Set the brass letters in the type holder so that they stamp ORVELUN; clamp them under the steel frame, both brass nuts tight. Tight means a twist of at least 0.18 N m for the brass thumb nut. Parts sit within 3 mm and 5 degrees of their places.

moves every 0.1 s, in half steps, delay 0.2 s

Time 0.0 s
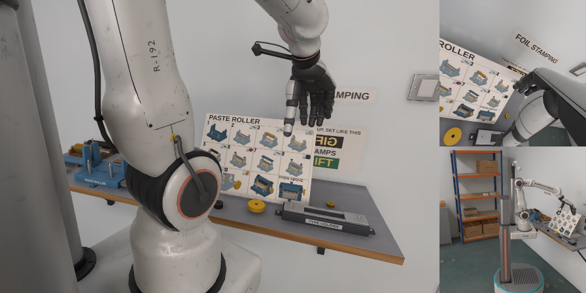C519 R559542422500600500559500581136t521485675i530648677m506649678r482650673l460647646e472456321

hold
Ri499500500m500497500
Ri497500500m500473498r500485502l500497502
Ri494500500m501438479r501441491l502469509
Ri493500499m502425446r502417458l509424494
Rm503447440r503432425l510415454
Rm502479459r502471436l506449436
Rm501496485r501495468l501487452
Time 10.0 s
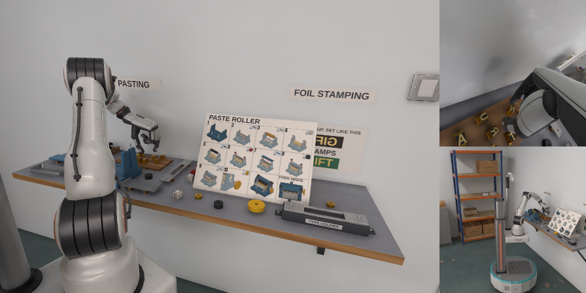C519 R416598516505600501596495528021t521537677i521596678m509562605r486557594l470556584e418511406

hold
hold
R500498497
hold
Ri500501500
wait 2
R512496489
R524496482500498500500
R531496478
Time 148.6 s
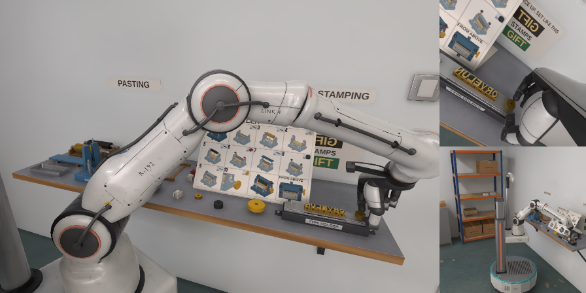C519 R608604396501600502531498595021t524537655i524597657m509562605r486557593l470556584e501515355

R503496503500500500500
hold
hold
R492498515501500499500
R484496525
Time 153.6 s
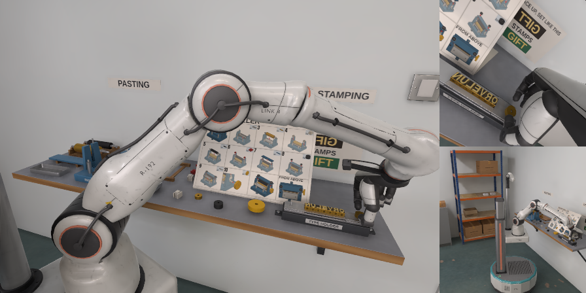C519 R606604399501600502530497595023t525534655i524596657m509562605r486557594l470556585e501515356

R487496528t500509498
R479498503t498510498
R483498472t497506498
R516496449t498500500
R545498454t498495501
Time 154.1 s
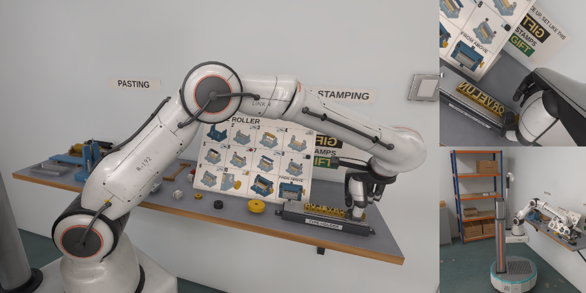C519 R601604403501600502530497595015t526542653i524596657m509562605r486557594l470556585e497512358

R560500495t499494502
R552500529
R519498542
R490496531
R480494504
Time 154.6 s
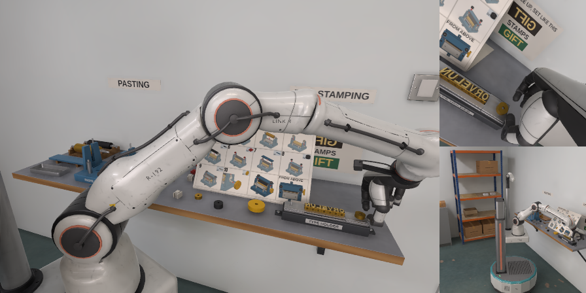C519 R613604400500600503530498595020t524537655i524596657m509562605r486557594l470556585e506521356

R475496490
R469498490
R465498499t506501500
R467498511t507503499
R473500521
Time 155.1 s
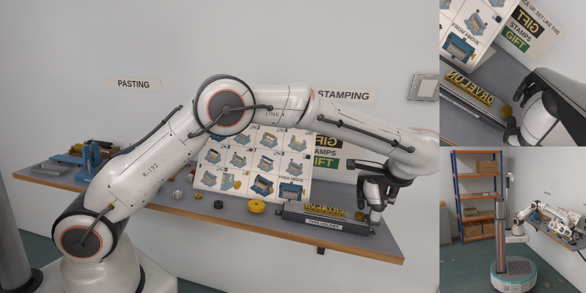C519 R608604399501600502530497595023t520534655i524596657m509562605r486557594l470556585e502517357

R483500532t504507498
R486498526t502508498
R479496503t500509498
R483496472t498506499
R513496448t497501500
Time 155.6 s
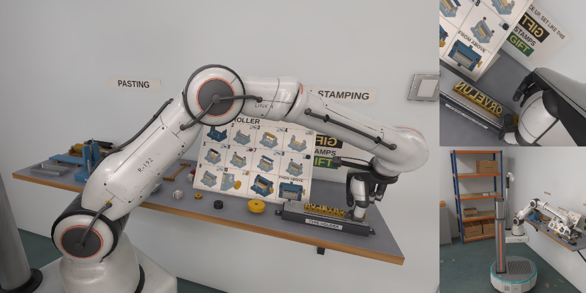C519 R602604404501600502530497595020t528537654i524596657m509562605r486557594l470556585e498513358

R544500453t497497501
R561500491
R552498531
R520498544
R488498529
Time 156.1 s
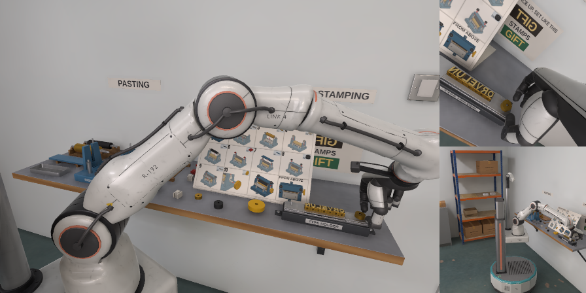C519 R611604397500600503530497595020t524538655i524596657m509562605r486557594l470556585e503518355

R478496506
R475496490
R469498490t504500500
R465498499t506500500
R465498512t508502500
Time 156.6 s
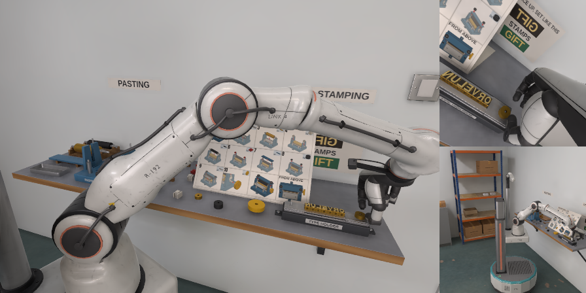C519 R610604400501600502530498595021t519537654i524596657m509562605r486557594l470556585e504518357

R475500523
R484500530t505506499
R486498526t502508498
R477498502t499508498
R482498473t498506499
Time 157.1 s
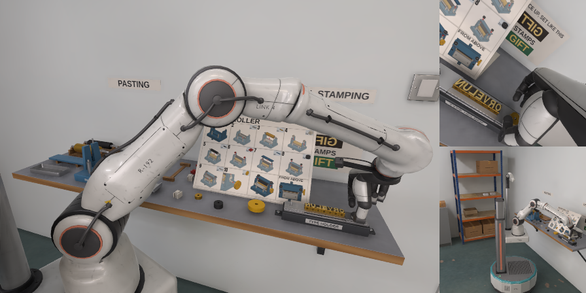C519 R603604403501600503530497595024t528533656i524596657m509562605r486557594l470556585e499513358

R516496449t497500500
R547498453t497498501
R561500494
R549498531t499498500
R519498542
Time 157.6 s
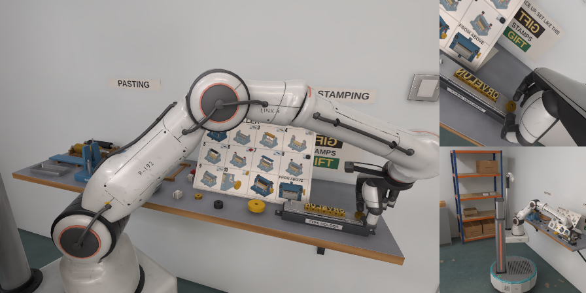C519 R608604396501600503530497595019t525538655i524596657m509562605r486557594l470556585e500515355

R491496529
R478496506
R475496490
R471498488
R469498495t506500501
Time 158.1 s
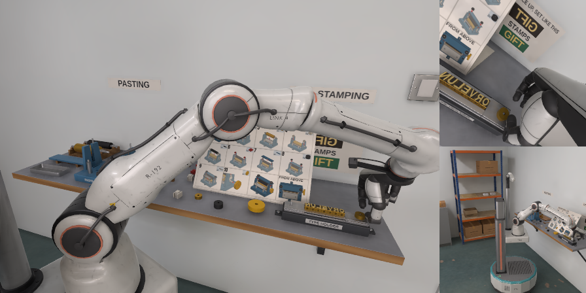C519 R610604400501600502530498595020t519537654i524596657m509562605r486557594l470556585e504518357

R477500502t508502500
R490500504
Rt505504499
Rt503505499
Rt502506499
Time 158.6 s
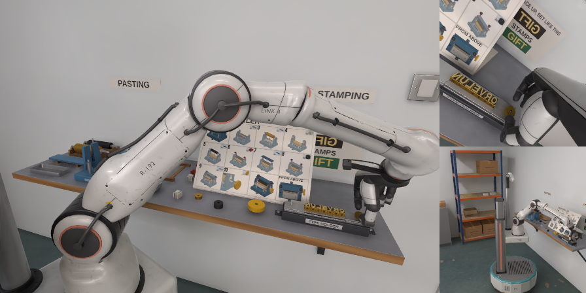C519 R607604399501600502530497595024t525534655i524596657m509562605r486557594l470556585e501515356

R490500509
R481500517t501507499
R479498527
R487498536t501509499
R483500523t500511498
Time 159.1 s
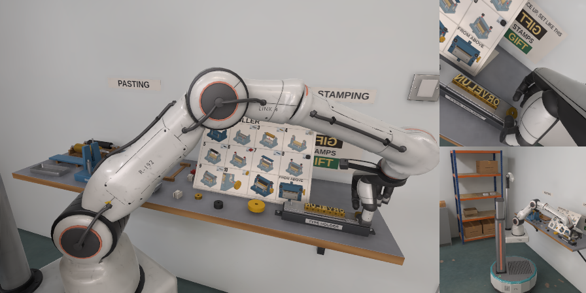C519 R605604400501600502530498595025t525533656i524596657m509562605r486557594l470556585e500514357

R475500493t498510497
R494498460t497505498
R529496442t498497500
R556500466t499494501
R563500511t499494501
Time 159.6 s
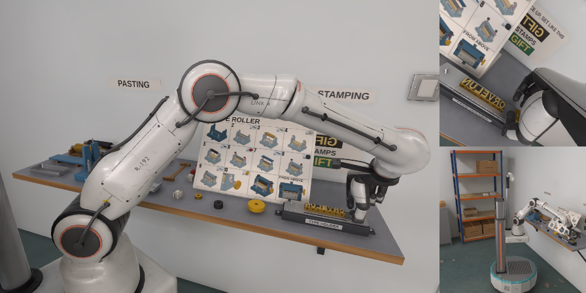C519 R602604399501600502530497595014t525544653i524596657m509562605r486557594l470556585e496511357

R537500539
R505498541
R483496520
R478494496
R474496489
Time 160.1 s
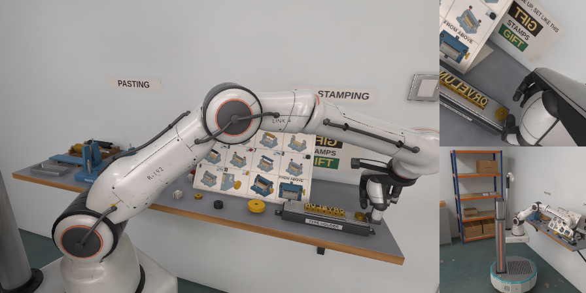C519 R612604402500600502530498595022t522536655i524596657m509562605r486557594l470556585e506521358

R468498491t505501501
R466498504t507501501
R469500517t507503500
R477500526t505505499
R485500532
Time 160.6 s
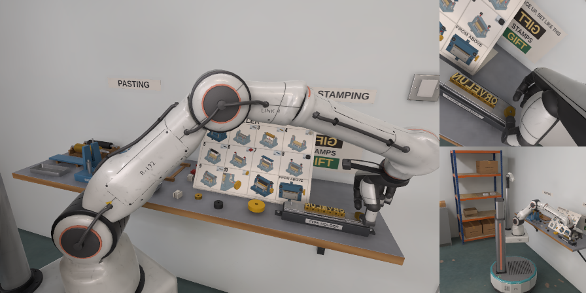C519 R605604400501600502530497595025t524532656i524596657m509562605r486557594l470556585e500514357

R482500519t501508498
R475498493t499508498
R494496463t498505499
R529496442t497499500
R554500465t497497501
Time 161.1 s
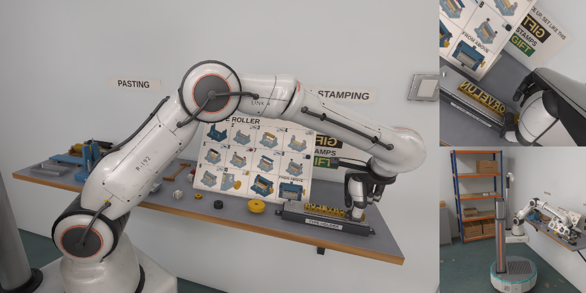C519 R601604402501600502530497595018t527540654i524596657m509562605r486557594l470556585e496511358

R563500511
R540500539
R505498541
R483496520
R478496496
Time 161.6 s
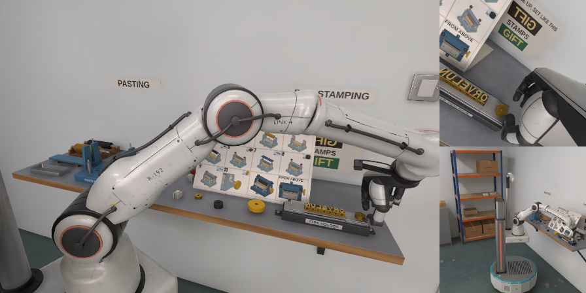C519 R613604401500600502530498595020t524538655i524596657m509562605r486557594l470556585e506521357

R472498487
R468498491t505500500
R466498504t508500500
R468498515t508502499
R476498527
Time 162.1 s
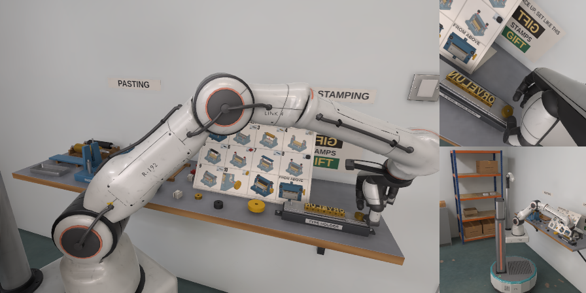C519 R607604399501600502530497595023t520535656i524596657m509562605r486557594l470556585e502517357

R487500533t504506498
R483500517
R475498490t499508498
R492498461t497504499
R527498444t497500501
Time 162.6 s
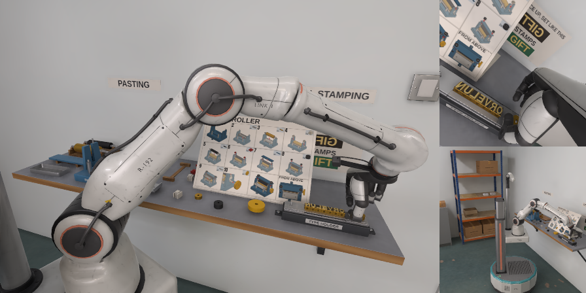C519 R602604404501600502530498595020t528538654i524596657m509562605r486557594l470556585e498513358

R556500466t497498501
R562498512
R537498539
R505498541
R485496519t500499500
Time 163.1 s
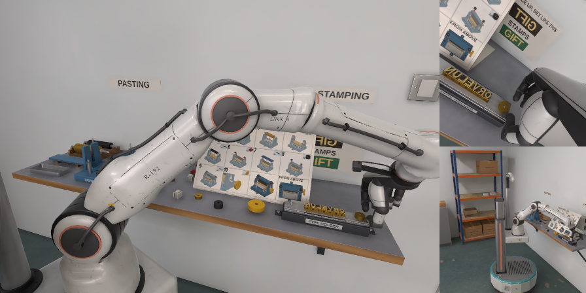C519 R612604399500600503530497595020t524538654i524596657m509562605r486557594l470556585e504519356

R478496496
R472498487
R468500491t505500501
R472500498
R481500503t509501501
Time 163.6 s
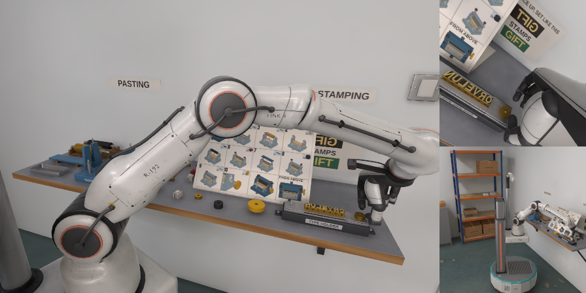C519 R609604399501600502530498595021t519537654i524596657m509562605r486557594l470556585e503518357

Rt506503500
hold
Rt503505499
R490500509
R479500519t502505499
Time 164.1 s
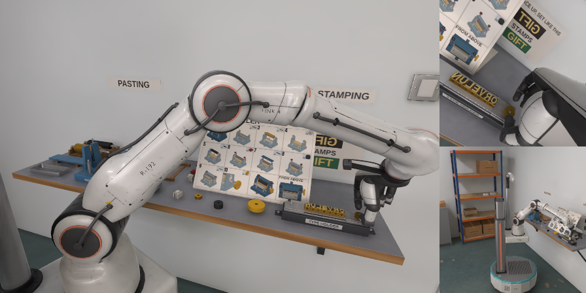C519 R607604399501600502530497595023t525534656i524596657m509562605r486557594l470556585e501515356

R479500527t502506499
R484500536t502508498
R480502523
R470502503t503515496
R492502470t501511497
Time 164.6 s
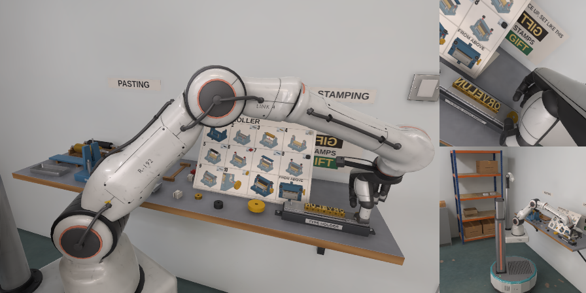C519 R603604403501600502530498595024t525533656i524596657m509562605r486557594l470556585e498513358

R529496442t499501500
R556500464t498495501
R565500509
R540500539t498496501
R503498540
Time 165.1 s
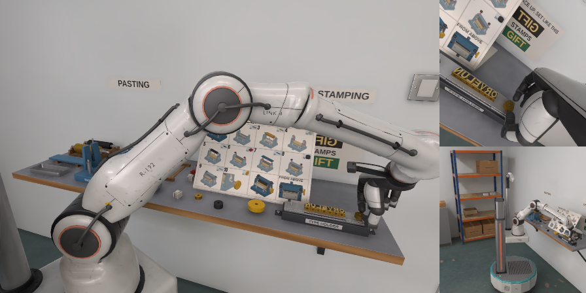C519 R609604396501600503530497595018t525540654i524596657m509562605r486557594l470556585e501516355

R483494520
R478496496
R472498487t503500500
R467498490t506499501
R469502495t508497502
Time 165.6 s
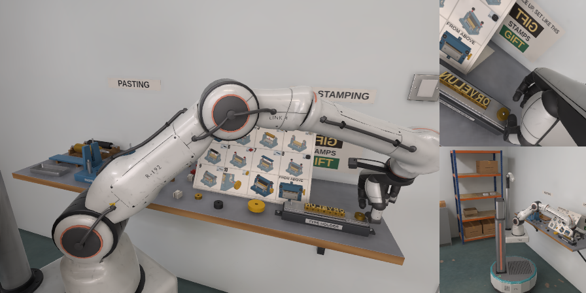C519 R611604401501600502530498595018t519539654i524596657m509562605r486557594l470556585e504519357

hold
Rt512494502
Rt513494502
Rt515493503
R500502503t516493503
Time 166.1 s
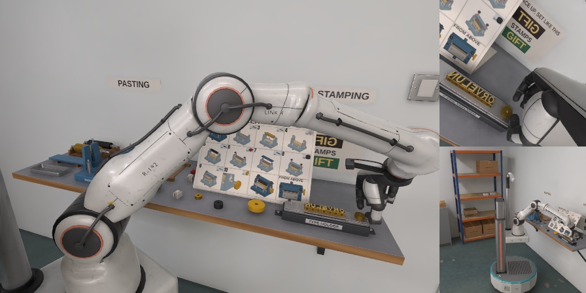C519 R608603399502600502529498596016t514541653i524596657m509562605r486557594l470556585e502516357

R520504501t518493503
R503504495500500500500t519494501
R464500484500494500500
R458494483501492499500t507500499
R479494492t496503500
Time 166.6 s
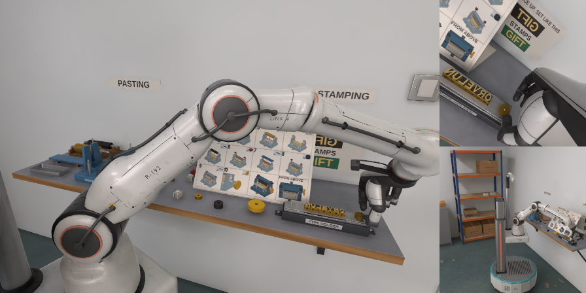C519 R609604399501600502528498596025t533532656i524596657m509562605r486557594l470556585e504519357

Rt490504500
Rt489504500
Ri500499500
R497498500500490500500t497505500i500495500
R497498500500478500500
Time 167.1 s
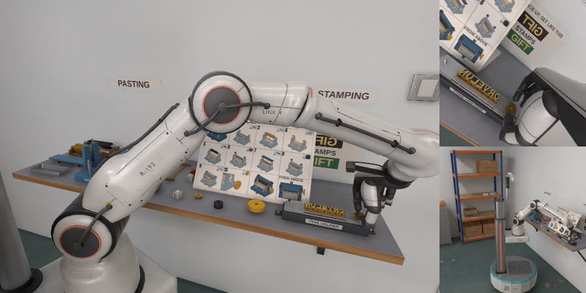C519 R606604397501600502525497597021t525537655i524596657m509562605r486557594l470556585e501516355

R497500500500470500500t500504500
R499500501500468500500
R499500501500470500500t500502500
R497502500499472501500t500499499i500497499m500500499r500500499l500500499
R497502500499482501500i500499500m499500500r500499500l500499500
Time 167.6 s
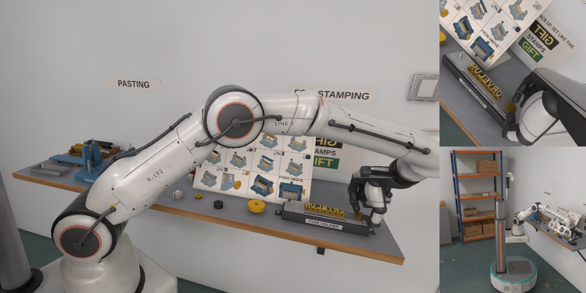C519 R606604397501600503502497600014t524541655i524591657m509562605r486557594l470556585e507522356

Rt500500499i500499499
R497496500500498500500t500502500i500501500m500500501
R497496500l501500500
Rr500501500
Ri500499500
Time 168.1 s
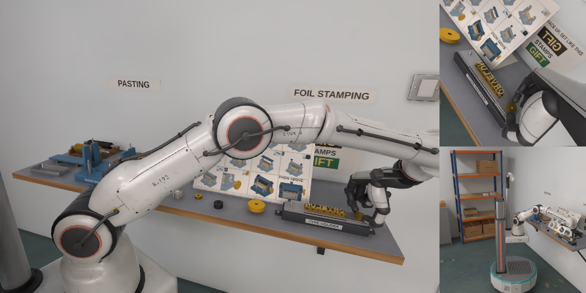C519 R605604397501600502491498600013t524542654i525591656m509562605r486557594l469555585e511527356

Rt500504500i500495500
hold
Rt500499500i500495500
Rt501503498i501497498m500500499r500500499l500500499
Rt502509496i502491495m500500496r500500496l500501497
Rt502514495i503488494m500499495l501500496
Rt501508497i501493497m500500495r500500496l501501496
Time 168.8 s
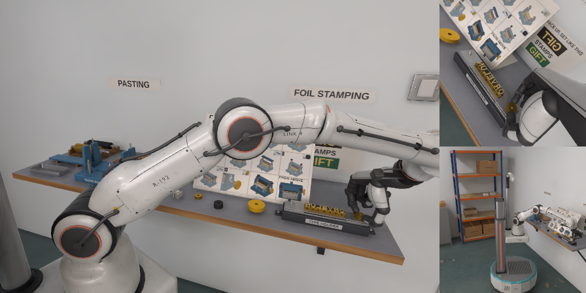C519 R606604397500600502491498600009t524544654i525587656m509562605r486557593l470555584e511528356

Rt500506498i500495498m500500495r500500496l501501496
Rt501506498m500500496r500500496l501501496
Rm500500496r500501496l500501497
Rm500500496r500501496l500501497
Rt501507497i501494497m500500496r500501496l500501497
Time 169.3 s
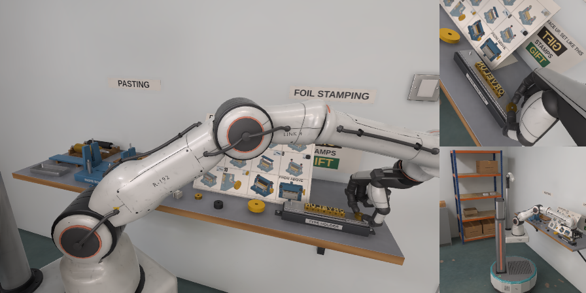C519 R605604397500600502491498600008t524545654i525586656m509561597r486557586l470557578e511528356

Rt501509496i501492496m500501496r500501496l500501497
Rt502511496i502491496m500501497l500501497
Rt502512495i502489495m500502498r499502498l500501498
Rt502514495i502488494m500502498
Rt502515494i502487493r499502499
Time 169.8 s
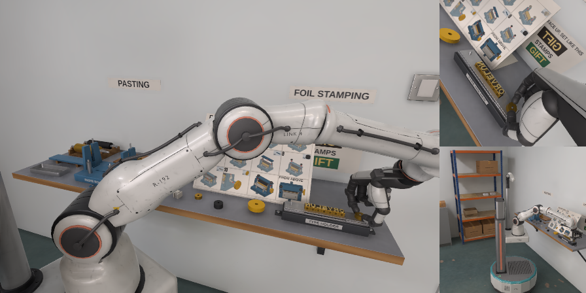C519 R605604397500600502491498600008t524545654i525586656m509562591r486558581l469559573e511528356

hold
Rt503516493i503485493
hold
R497498500500510500500
R497498500500524500500
R497498500500530500500
R497498500501532499500
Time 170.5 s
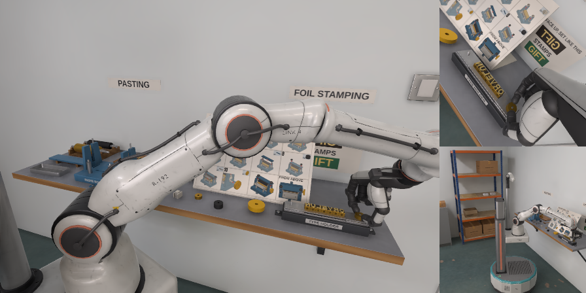C519 R606604397500600502496498600008t524545654i526586656m509564589r486560580l469559572e510527356

R499498499501532499500
R497498500501532499500
R497498500499532499500
R497500500499532499500
R494500500501532499500
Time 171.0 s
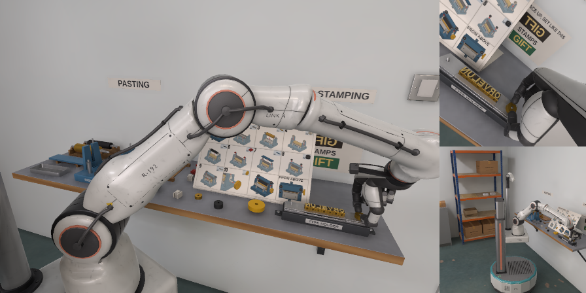C519 R606604397500600503525497597008t521545654i526585656m509564589r486560580l469559572e503517355

R494500500501532499500
R494500500499532499500t508517492i502487494
R494500500499532499500
R496500501499532499500
R494500502499532499500
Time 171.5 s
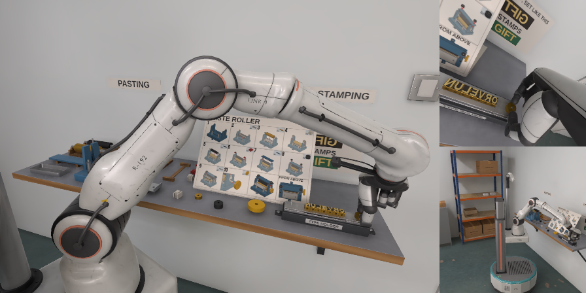C519 R606604396501600503554497584008t520545654i526585655m509564589r486560580l469559572e493509356

R494500502499526499500
R494500502500518500500
R496500501500514500500
R496500501499512499500
R496500501499512499500t509517493
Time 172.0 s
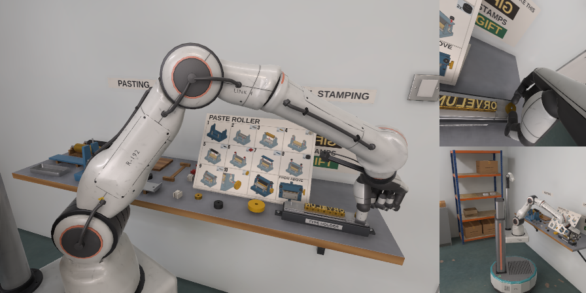C519 R606604396501600502569497572007t520546654i526585656m509564589r486560580l469559572e489505357

R497500503500512500500
R497502503500512500500
R496502504500512500500
R496502504500512500500
R496502504500512500500
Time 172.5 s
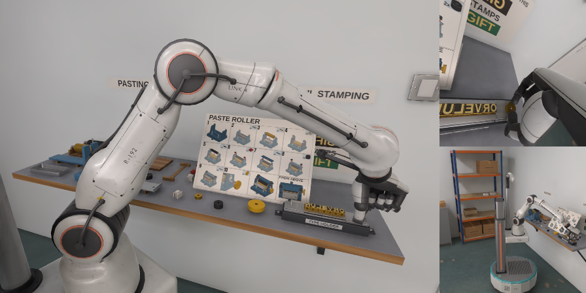C519 R606604396502600502576497565008t521546654i526585656m509564589r486560580l469559572e487504357

R496502504500512500500t510517492
R496502504500512500500
R496502504500512500500
R496502504499512501500
R496502504499512501500
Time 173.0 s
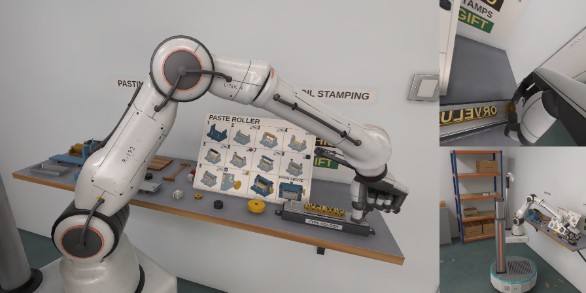C519 R606604396502600502582497557008t521546654i526585656m509564589r486560580l469559572e485503358

R496502504499514499500t511517492i501488494
R496502504499514499500
R496502504500512500500
R494502505500512500500
R494502505500512500500
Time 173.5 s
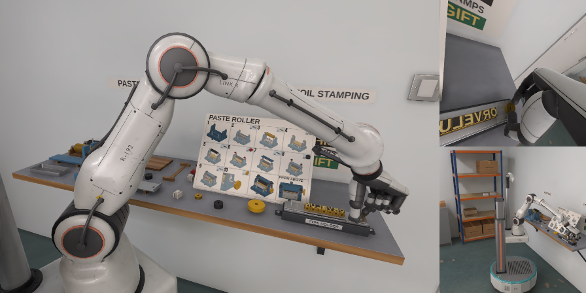C519 R606604396503600501587497549008t521545654i525585655m509564589r486560580l469559572e483502359

R494502505499512501500
R495504507499514501500
R494504508500512500500
R494502508500512500500t511518492i502489496
hold
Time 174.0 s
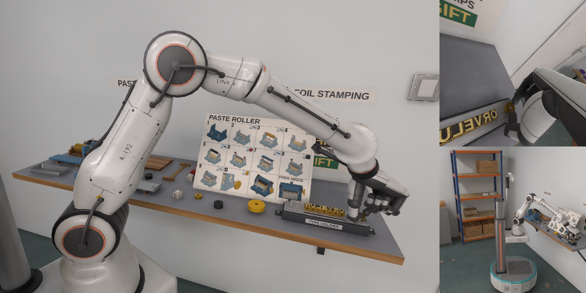C519 R606604395503600501592497540008t521545654i525584655m509564589r486560580l469559572e482501359

hold
R495504510500504500500
hold
hold
R499498501500500500500
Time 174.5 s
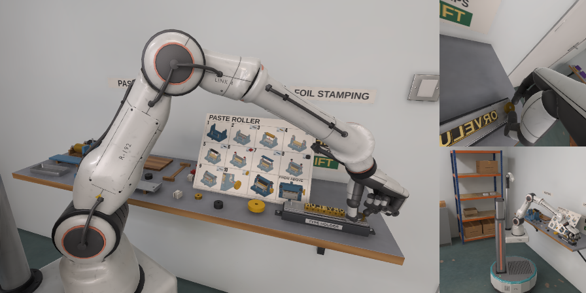C519 R606604395503600501593497536007t521546655i526584656m509564589r486560580l469559572e481501360

hold
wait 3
Rt505509496i501495498
Rt499500500i500499500
Rt500499500i500501500
Rt501498500i500502500
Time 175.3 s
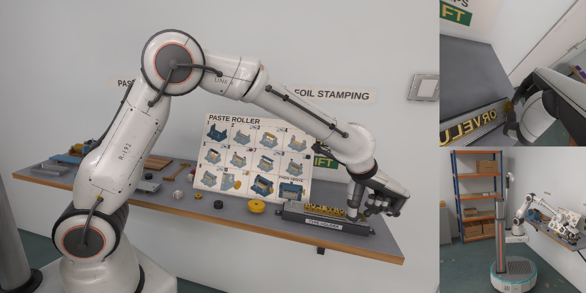C519 R606604394503600501593496536007t524546655i526584656m509564589r486560580l469559572e481501359

Rt502498500i500503500
Rt501497500i500503500r501500500l499500500
Rt500491502i498509500m500498506r501500504l500498504
Rt500491500i498509500m500497510r501498505l500498504
Rt500496499m500497511r500496506l501498508
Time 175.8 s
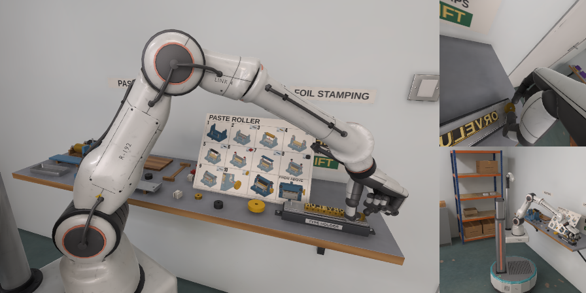C519 R606604395503600501593497536012t524543655i525587656m509564589r486560580l468559572e481501360

Rm500500509r499498508l501500505
Rt500502499i500501500m500501506r499499506l501500504
Rr499501505l501500502
Rm500500502r500500503l500500502
Rr500500503l500500502
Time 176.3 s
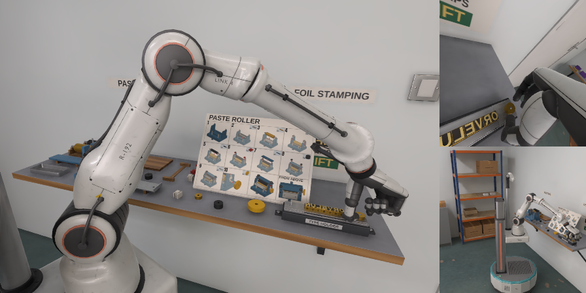C519 R606604395503600501593497536021t523536654i524596656m509562603r486557590l469557581e481501360

Rl500499502
Rl501499501
R497496503l501499501
R495492507
R493478507499502501500
R490460504
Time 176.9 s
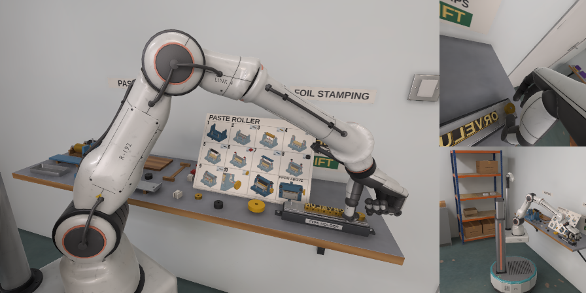C519 R606603396503600501593497536021t524537654i524596656m509562605r486557594l470556584e481501360

R474452507500502500500
R451458514500504500500
R425476524500508500500
R403492533501510501500
R392502535501510501500
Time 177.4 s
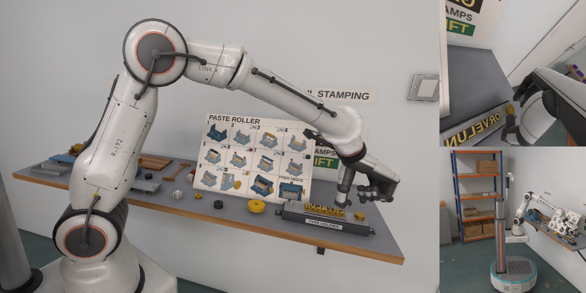C519 R596594399503600501595497532021t524537654i524596656m509562605r486557594l470556584e469495359

R389506535499510501500
R390506536499510501500
R390506536500510503500
R390506536500510503500
R390508536500510503500
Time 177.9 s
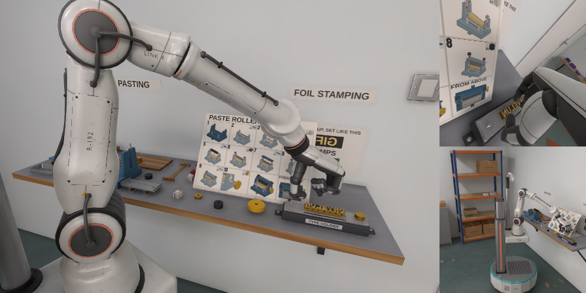C519 R566595409504600501597496522021t524537654i524596656m509562605r486557594l470556584e446490356

R389510537498510504500
R390512536498510504500
R389512537501510504500
R392514535501510504500
R387516536500510506500
